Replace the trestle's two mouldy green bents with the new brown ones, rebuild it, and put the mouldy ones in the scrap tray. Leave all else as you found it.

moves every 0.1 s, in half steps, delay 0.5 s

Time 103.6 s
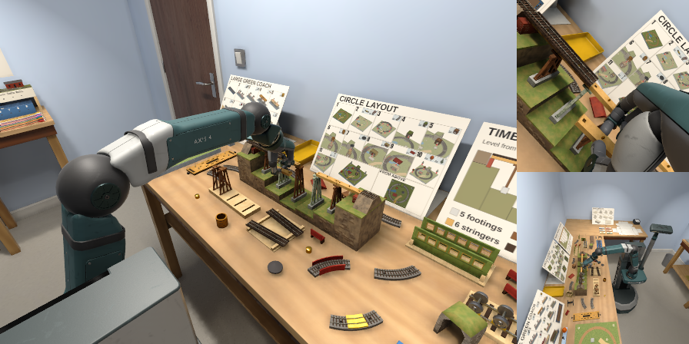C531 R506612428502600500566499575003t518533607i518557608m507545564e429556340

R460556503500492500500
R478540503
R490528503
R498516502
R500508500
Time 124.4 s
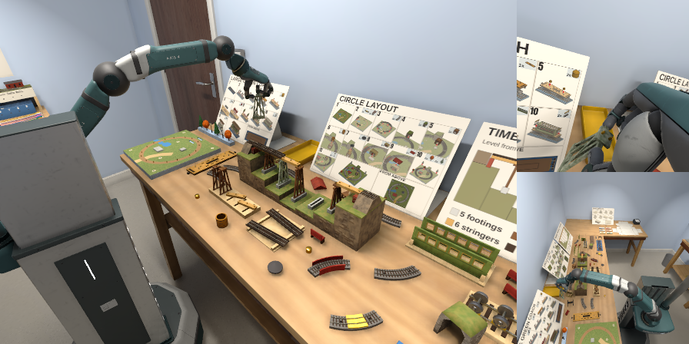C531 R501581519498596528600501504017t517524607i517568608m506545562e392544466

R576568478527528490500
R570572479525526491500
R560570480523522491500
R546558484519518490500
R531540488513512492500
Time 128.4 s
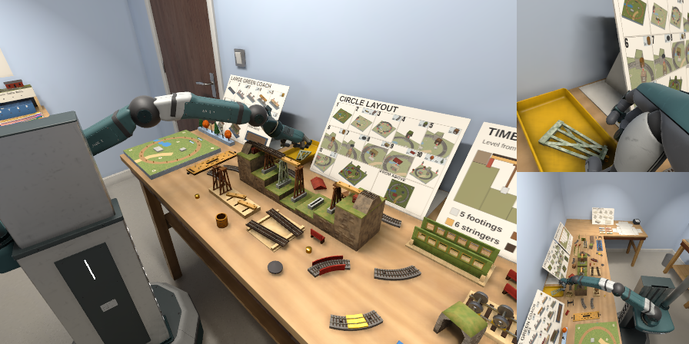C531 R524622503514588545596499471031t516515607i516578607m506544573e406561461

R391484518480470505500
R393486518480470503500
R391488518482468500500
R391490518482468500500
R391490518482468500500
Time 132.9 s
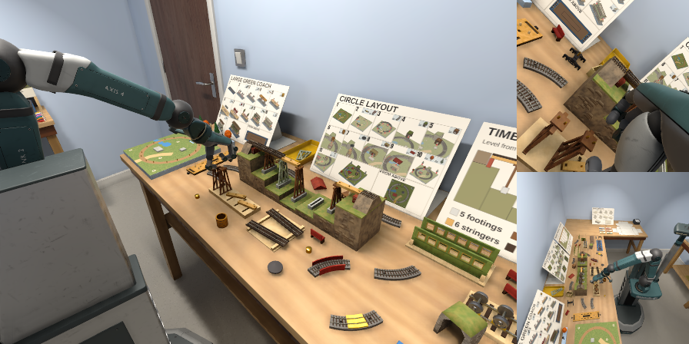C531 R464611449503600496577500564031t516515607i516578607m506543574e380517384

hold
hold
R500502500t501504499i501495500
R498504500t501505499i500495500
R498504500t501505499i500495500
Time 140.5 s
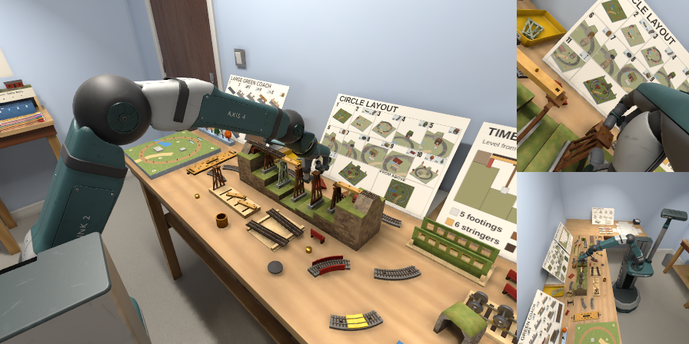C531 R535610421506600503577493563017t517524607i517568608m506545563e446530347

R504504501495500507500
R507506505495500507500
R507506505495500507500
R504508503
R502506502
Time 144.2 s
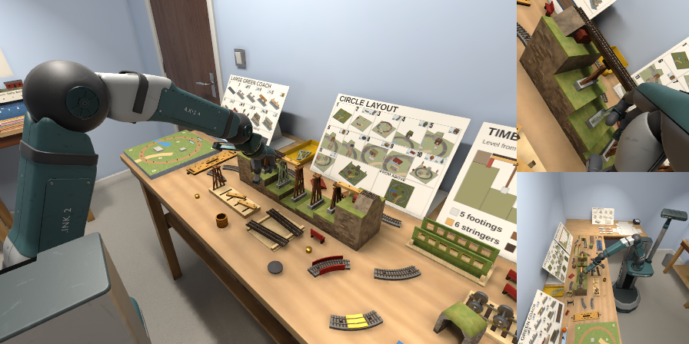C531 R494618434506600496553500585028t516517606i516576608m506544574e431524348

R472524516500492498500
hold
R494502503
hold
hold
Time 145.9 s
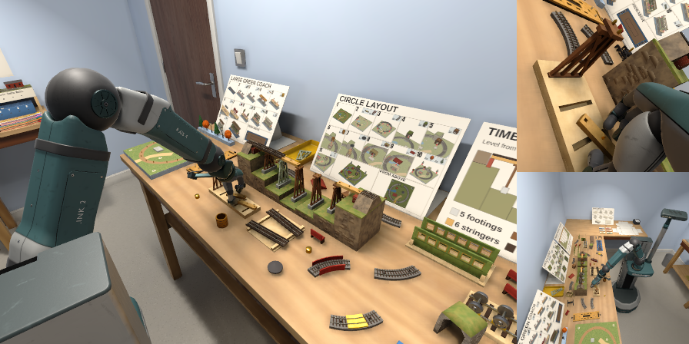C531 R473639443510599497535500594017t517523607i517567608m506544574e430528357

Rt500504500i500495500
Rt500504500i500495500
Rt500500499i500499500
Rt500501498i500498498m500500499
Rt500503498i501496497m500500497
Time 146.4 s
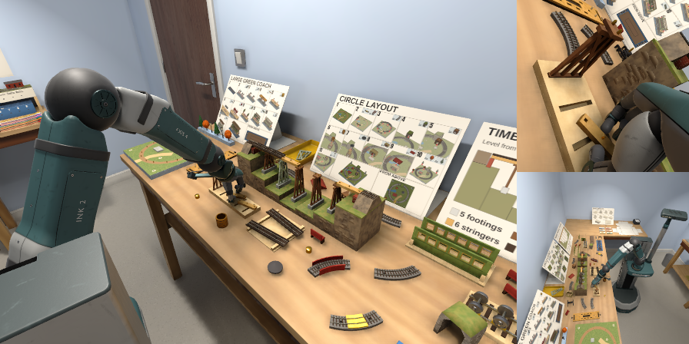C531 R473638443510599497535500594008t518528607i519560608m506544574e430528357

Rt501505498i501495497
Rm500500497
R500494500t500505498i501493497m500500497
R500488500m500500497
R500480500m500500497
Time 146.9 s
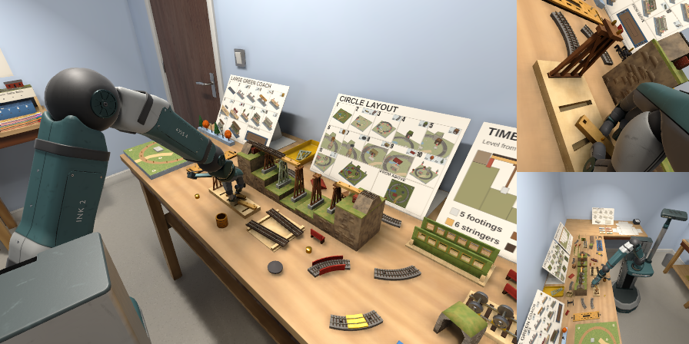C531 R473638443510599497535500594004t518531606i519557608m506544573e430528357

R502472500
R513462494500504500500m500500497
R530454486500508500500
R555448475500514500500m500500497
R579444468500518500500
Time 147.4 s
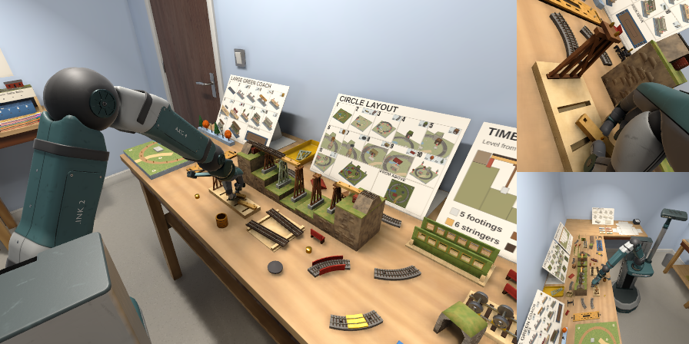C531 R473637443510599497535500594003t518533607i518557608m506544569e430528356

R590448460500520500500
R595452457500520500500m500501498
R599456457500520500500
R601460455500520500500
R603464454500522500500
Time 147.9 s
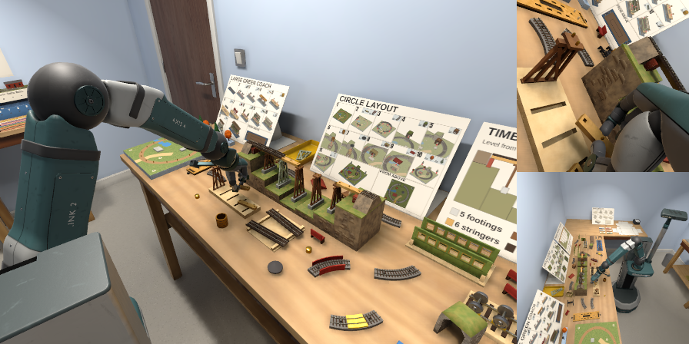C531 R482626439509600496541499591003t518533607i518557608m506544564e430525350

R603466454500520500500
R605468454500520500500
R605470452500520500500
R599474455500518500500
R591478458500516500500
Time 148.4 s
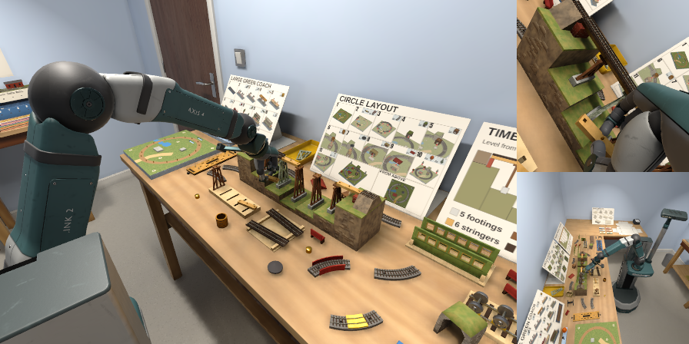C531 R509613428508600495559500581003t518533607i518557608m506545562e435525346

R572486466500514500500
R551490475502510500500
R526494486
hold
hold
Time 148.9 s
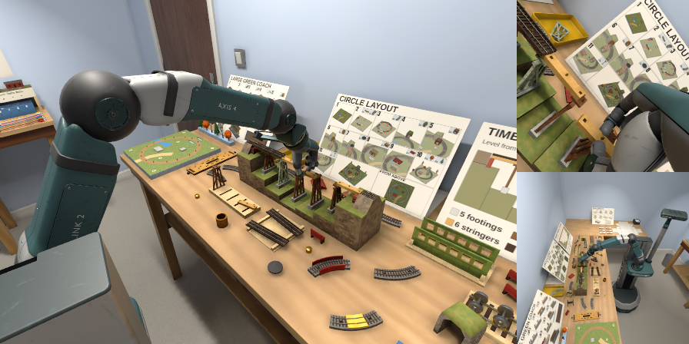C531 R532606419506600494571500570003t518533607i518557608m506545562e446530346

R500500500500500498500
hold
R500500500
R500502500
R500508500496496499500
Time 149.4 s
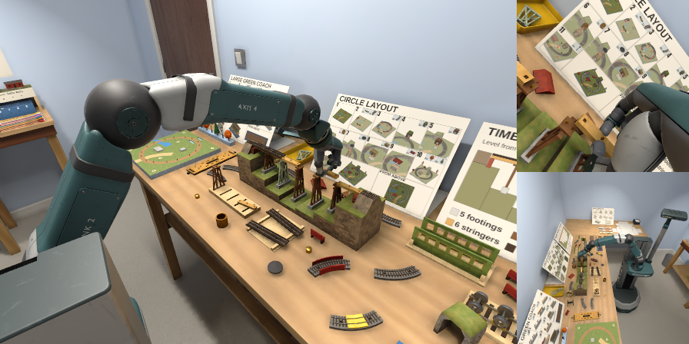C531 R541604415505600494575500566003t518533607i518557609m506545562e449531346

R502514500494492497500
R502514500496494497500
R500512500
R498510500
R500508500
R500508500
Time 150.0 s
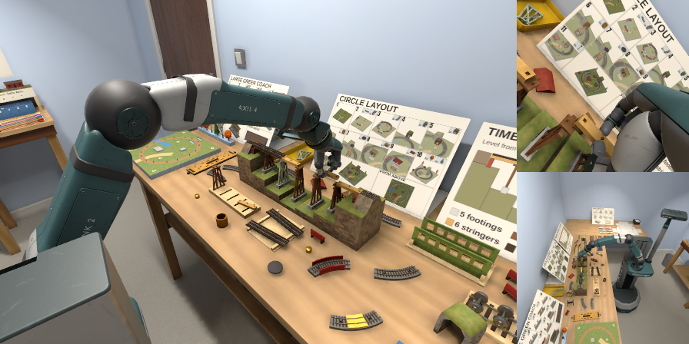C531 R542606415507599492573500568003t518533607i518557609m506545562e449532347

R500508500500500500500
R500508500
hold
hold
hold
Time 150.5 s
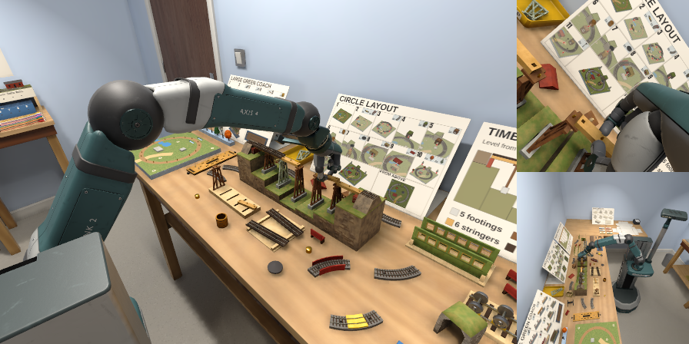C531 R542608415508599492572500569003t518533607i518557609m506545562e450532347

R500498500
R500492500
R500494500500502502500
R498498500502504502500
hold
R498502500
R500504500
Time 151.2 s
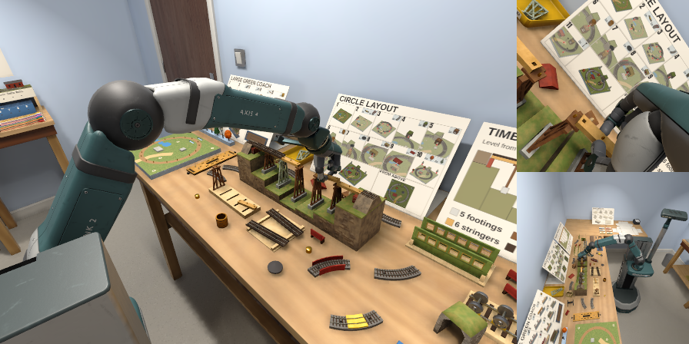C531 R542608415508599492572500569003t518533607i518557608m506545562e450532347

R500506500t499503498i502492496
R500508500
R500506498
R500504498
hold
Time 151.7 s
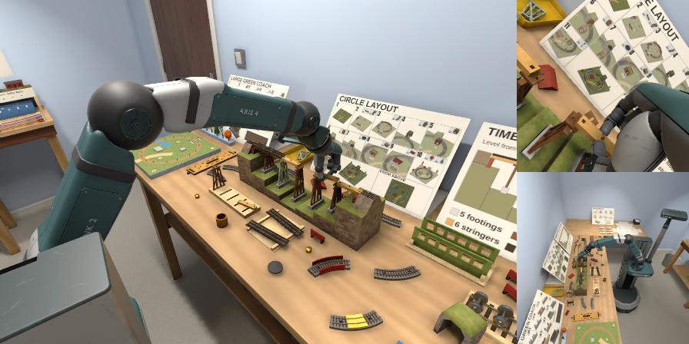C531 R542608415507600493573500568003t518533607i518557609m506545562e450532347

hold
Rt499502499i500496498
Rt500500501i500499500
Rt500497500i500502500
Rt500495500i500504500
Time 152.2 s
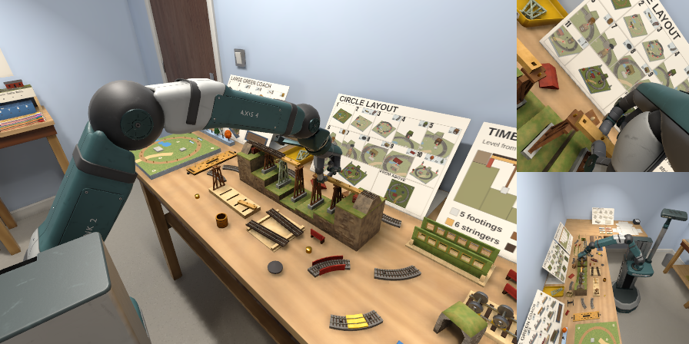C531 R542609414507600493573500568003t518533607i519557609m506545562e450532347

Rt499490499i499513499m500499503
Rt499491501i498512499m500499506
R500500500t499496499i498508499
Ri499502500m500500506
Rt500501499m500500506
R500496500t500501500m500500505
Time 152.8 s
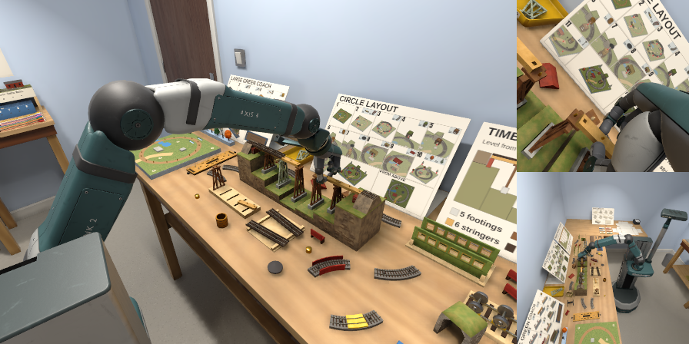C531 R542609414507600493573500568009t518529607i519561609m506545562e450532347

R500488500m500500503
R500476500
R488472504
R465476509502498502500
R438492516502496502500
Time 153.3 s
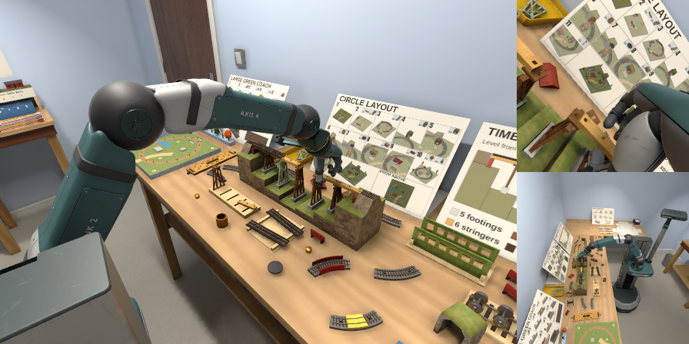C531 R542609414507599493573500568019t517523606i517571608m506544573e450532347

R414512521502492502500
R401530527502490504500
R399544527502488504500
R401552529500486502500
R403558529500486502500
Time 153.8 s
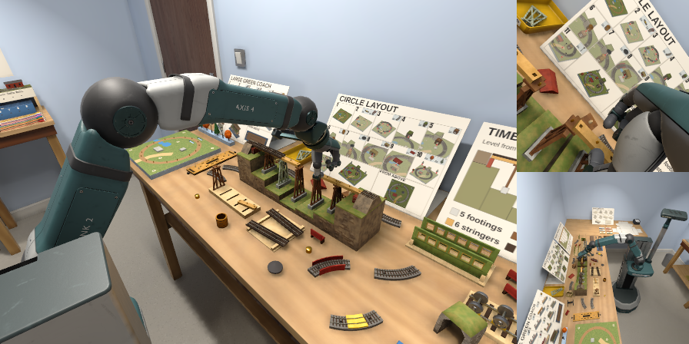C531 R537604416506600494573500568019t517523606i517571608m506544574e445529345

R405562528500486502500
R407564526502488504500
R409564526502488504500
R415562525502488504500
R428556521502490504500
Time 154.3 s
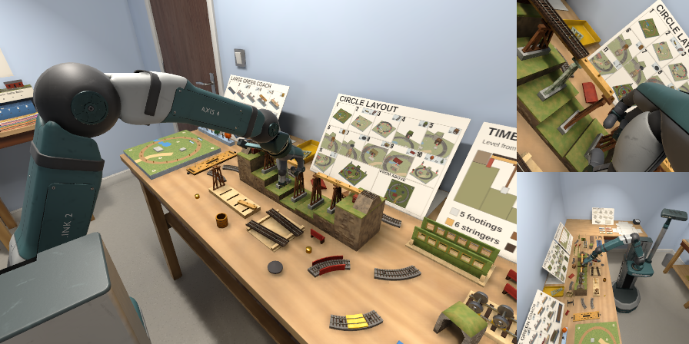C531 R512614422505600496565500576019t517523606i517571608m506544574e435524344

R446542517502494504500
R465526511500496502500
hold
R494502503
hold
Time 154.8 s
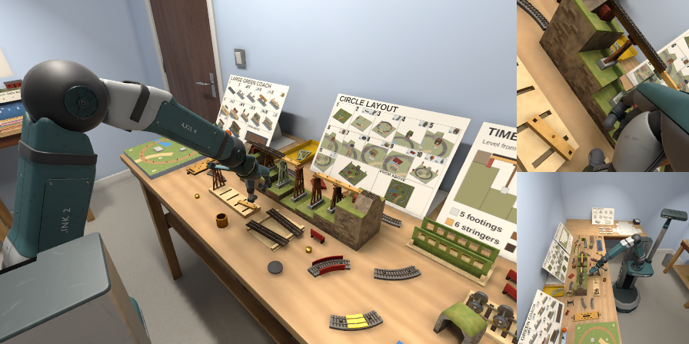C531 R489631427504600498556500583019t517523606i517571608m506544574e431524347

hold
hold
R498512500t501505500i500495500
R498524502
R498520502500500500500i500495500
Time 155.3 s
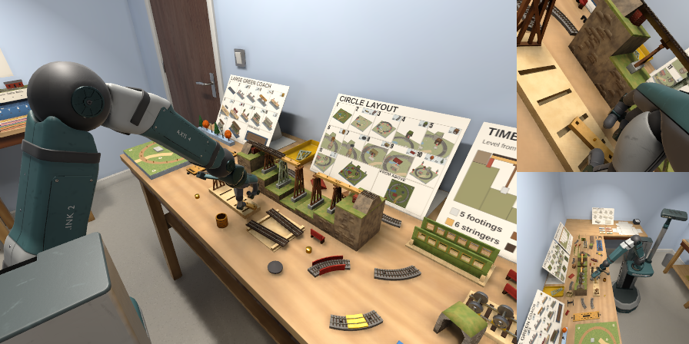C531 R483635429503600498554500584019t517523606i517571608m506544574e431525349

Ri501494500
Rt500501500
Rt500502500i501495500
Rt500503500i501494500
Rt500504500i500495500
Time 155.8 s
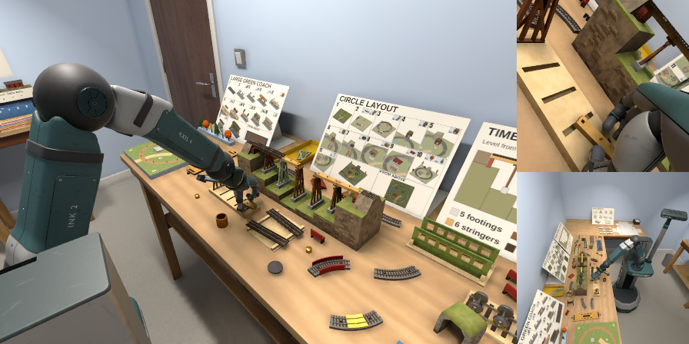C531 R483639429502600498554500584012t518528606i517566608m506544574e432526351

Rt500504500i500495500
Rt500500499i500499499
Rt501502498i501497497m500500499
Rt501504497i501495496m500500497
hold
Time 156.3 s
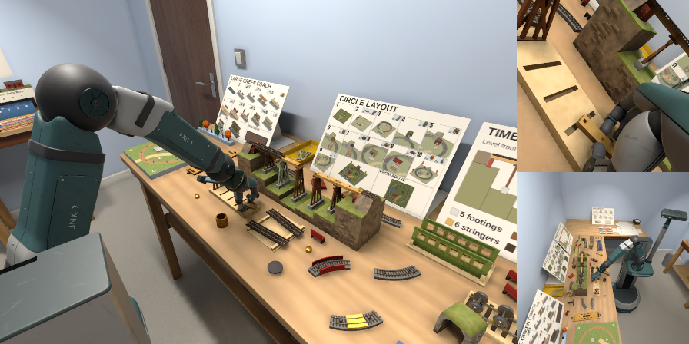C531 R483639429502600498554500584004t517531607i518558609m506544574e432526351

R500494500t500505498i501493497m500500497
R500488500m500500497
R500480500m500500497
R502472500m500500497
R512460498500504500500
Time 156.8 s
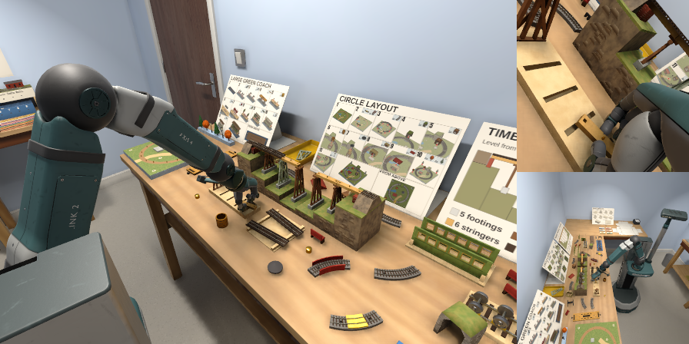C531 R483639429502600498554500584003t518533606i518558608m506544571e432526351

R528448496500508502500m500500497
R552438495500512502500
R574430494500514500500m500500497
R588430495500516500500
R594434494500516500500
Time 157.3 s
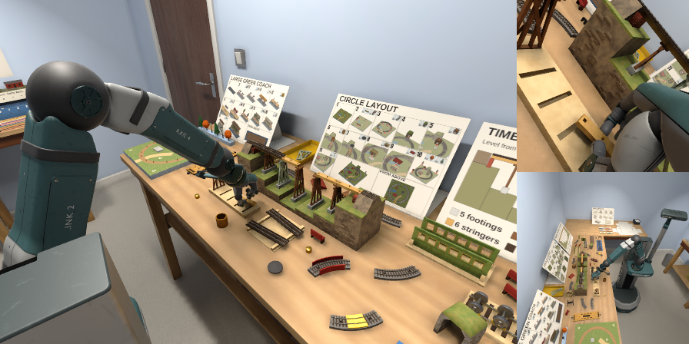C531 R484632429502600499555500584003t518533607i518557608m507544567e430524348

R600442493500516500500t499504497m500501499
R602448493500516500500
R602458495500514500500
R596468498502514500500
R576480498502510500500
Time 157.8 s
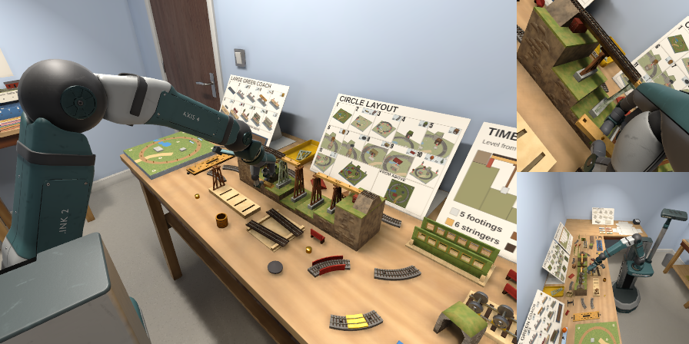C531 R502615429501600499565500576003t518533607i518557608m507544564e433524345

R554490497502506498500
R530496498500504498500
hold
hold
hold
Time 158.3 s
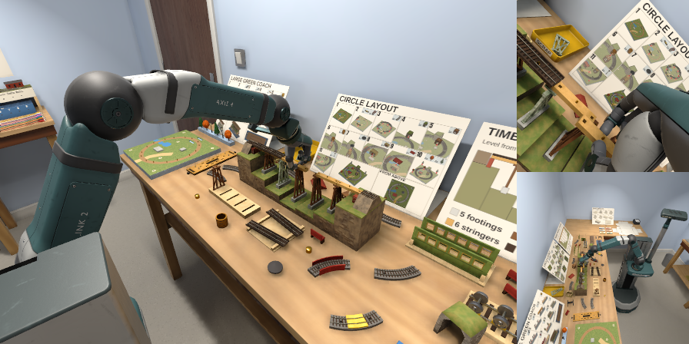C531 R526605429500600499574501567003t518533607i518558608m507545563e444530349

R500508498
R500516498
R500516500
R500512500
R500510500
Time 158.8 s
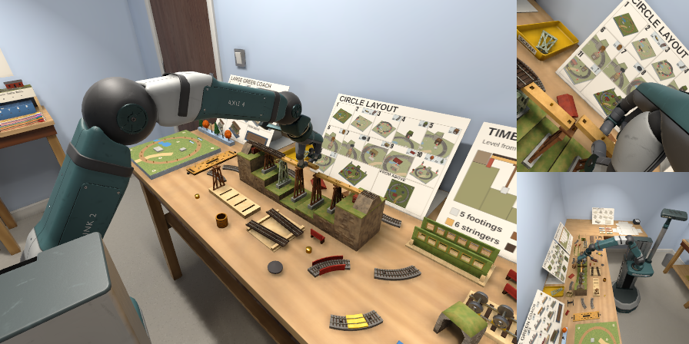C531 R530605428500600500575500566003t518533607i518558608m507545563e446531350

R500508500
R500508500
R500506500
hold
R500502500500500500500
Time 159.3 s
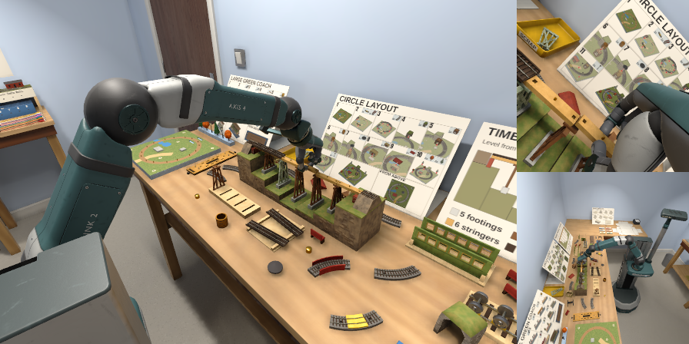C531 R530608428500600499575500566003t518533607i518558608m507545563e447532351

hold
hold
Rt500502499i501496498
Rt500500501i500499500
Rt500498500i500502500
Rt500495500i499504500
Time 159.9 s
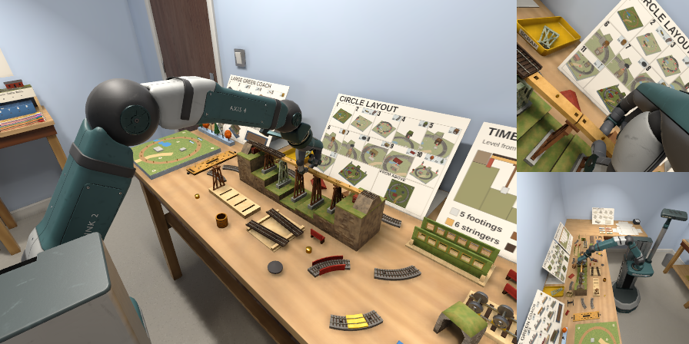C531 R530609428500600500575500566004t518533607i518558609m507545563e447532351

Rt499489499i499512499m500499503
Rt499490499i498515499m500499507
Ri499510499m500498507
Rm500500506
Rm500500505
hold
R500498500
R500496500t500500501
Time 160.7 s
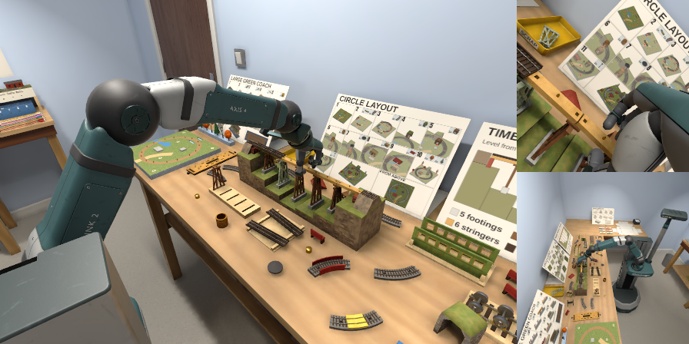C531 R530609428500600499575500566022t517521606i517573608m507543569e447532351

R500488498
R500478498
R489474491500498498500
R471480476498496498500
R450500456496492497500
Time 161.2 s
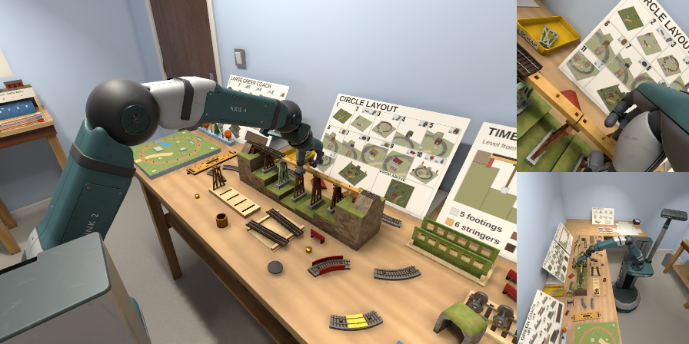C531 R530609428500600499575500566022t517521606i517573607m507543574e447532351

R436526444495490495500
R430550439496492497500
R430564439496492497500
R432572440496494499500
R436578442496494499500
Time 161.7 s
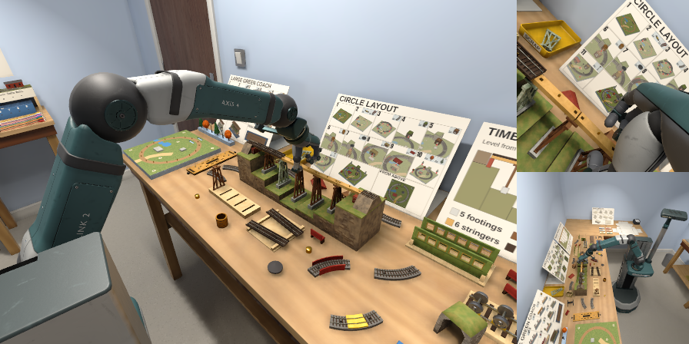C531 R525605423502600498573500568023t517521607i517573607m507543574e441527346

R441578447496494499500
R445578451
R454568460498498500500
R468550470498498500500
R480530482
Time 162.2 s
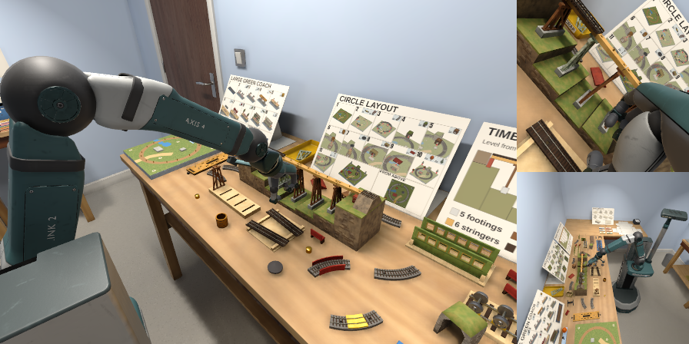C531 R507622407506600495568499573023t517521607i517573607m507543574e431521337

R491514493
hold
hold
hold
R500510500
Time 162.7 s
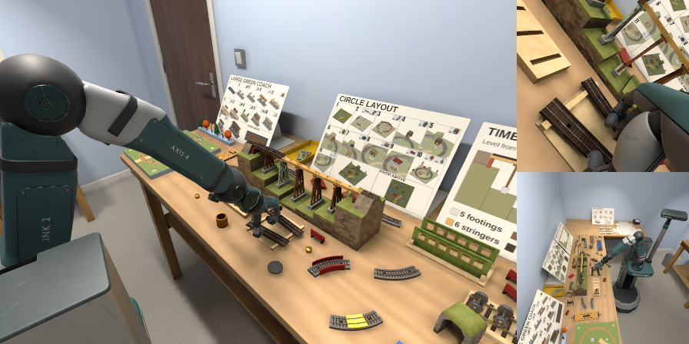C531 R497637397507600494567500575023t517521607i517573607m507543574e430521336

R500518500
R500516500
hold
hold
hold
R500502500500498498500t500505499i500495500
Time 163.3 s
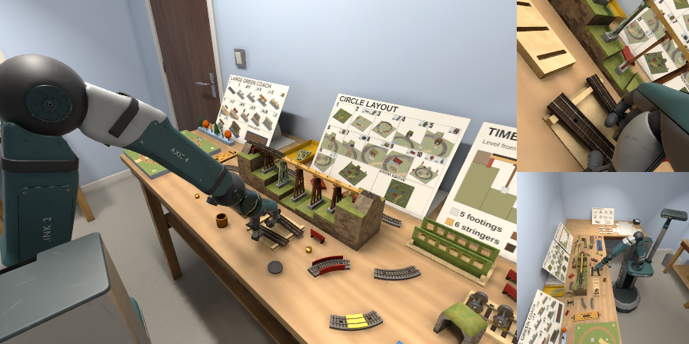C531 R497639397507600493567500575023t517521607i517573607m507543574e432521338

R500504500
Rt500504500i500495500
Rt500502500i500495500
Ri500495500
Rt501502500i501495500
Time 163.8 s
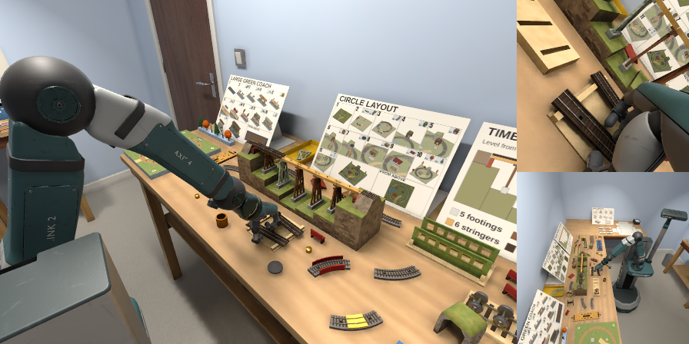C531 R497640397508599493566500575021t517522607i517572607m507543574e432522338

Rt500499500i500499500
Rt500501499i500499499
Rt500503498i501497498m500500497
Rt500505499i501495498
Rt500504499m500500497
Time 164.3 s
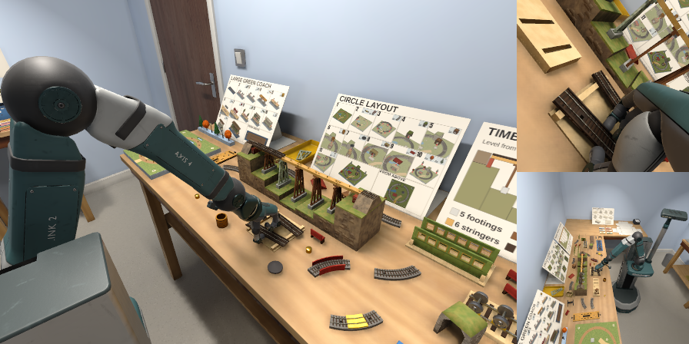C531 R497641397508599493566500575013t517526606i518564608m507543574e432522338

R500496500t501505499i501494498m500500497
R500490500m500500497
R500480500m500500497
R500470500t500504498i501493498m500500497
R510462501500502500500
R525454503m500500497
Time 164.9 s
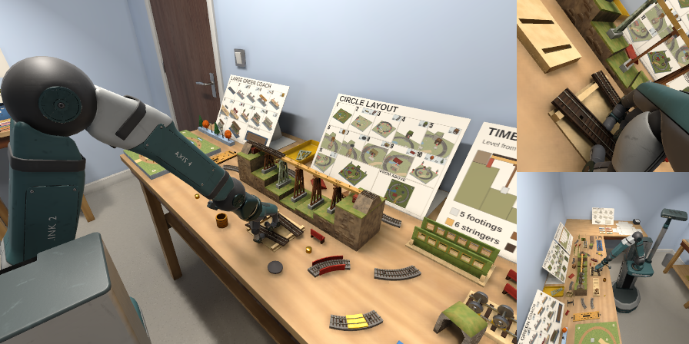C531 R497641397508599493566500575011t517528606i518564607m507543570e432522338

R545444508498504500500
R562436512498506500500
R574434513500506500500i501493497m500501498
R580436514500506498500
R584442513500506498500
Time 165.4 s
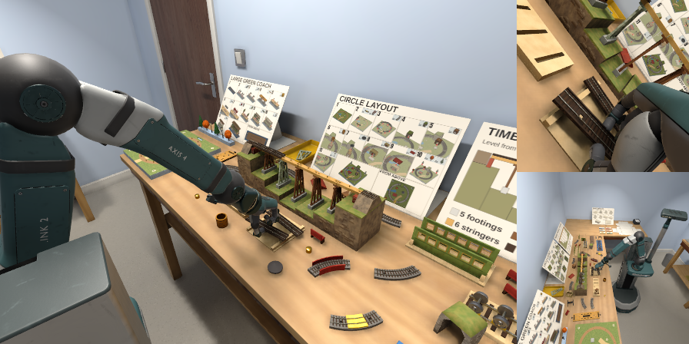C531 R498634397508599493567500575010t518528606i518564608m507543566e429520335

R589446515500506498500
R593452516500506498500
R593456516500506498500
R589464515500506498500
R580470514500504498500
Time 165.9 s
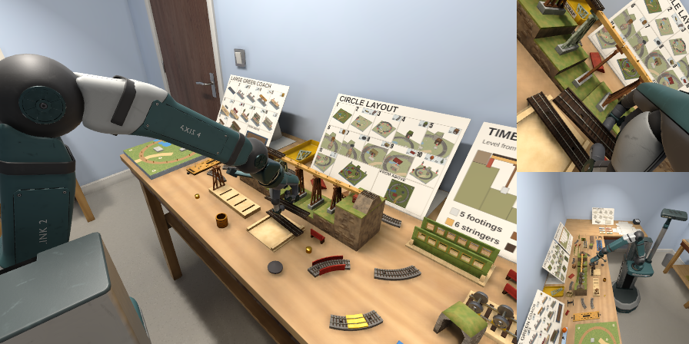C531 R516617401508599492570500571011t518529606i518564608m507544563e433522336

R564482512
R543490508500502498500
R523496503
R508498501
hold
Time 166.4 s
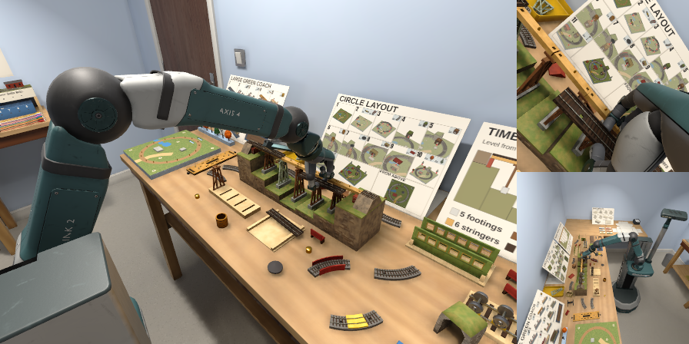C531 R539606406508599491574500567011t518529606i518564608m507544563e446529342

hold
R500508498500498498500
R500518498498498498500
R500518498
R500512500
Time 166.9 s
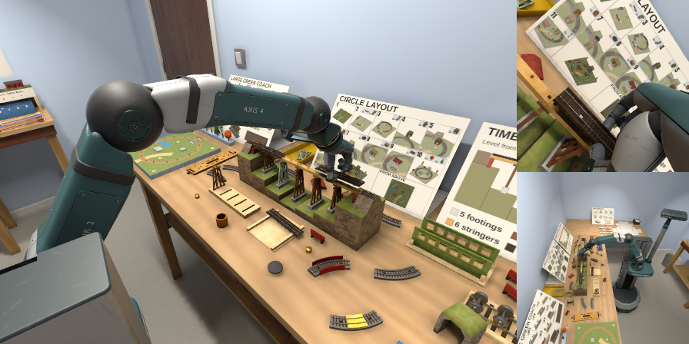C531 R547604408509599491575500567011t518529606i518564608m507544563e451531344

R500508500
R500506500
hold
hold
hold
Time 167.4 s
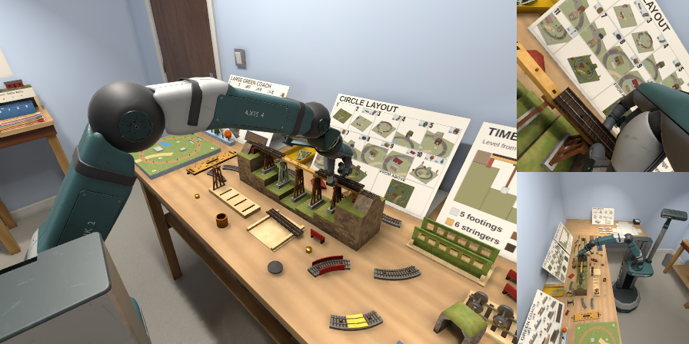C531 R547607407509599490574500567011t518529606i518564608m507544563e451532345

R500502500t499503499i501493496m500501500
R500506500
hold
hold
hold
Ri501494498
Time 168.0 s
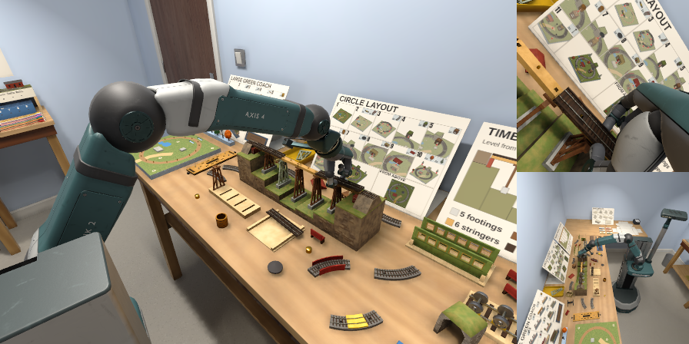C531 R547608407509599490574500567011t518529606i518564608m507545563e451532345

Rt500501499i501498499
Rt500499500i500501500
Rt500497500i500503500
Rt499494501i499504499
Rt499492501i499507499m500499505
Rt499495500i499506500m500499506
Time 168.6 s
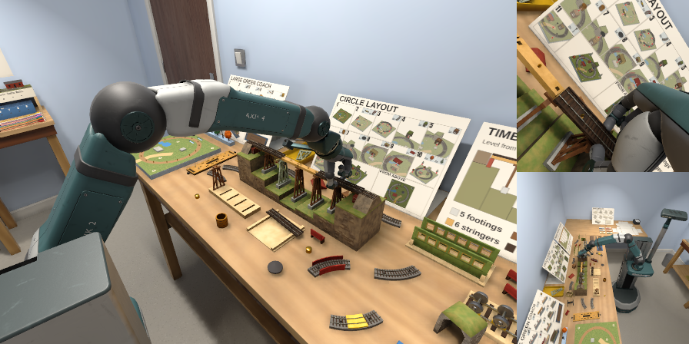C531 R547608407509599490574500567011t517528607i518564608m507545563e451532345

Rt500499499m500500506
Ri500501501m500500506
R500498500m500499505
R500494500
R500484500m500500502
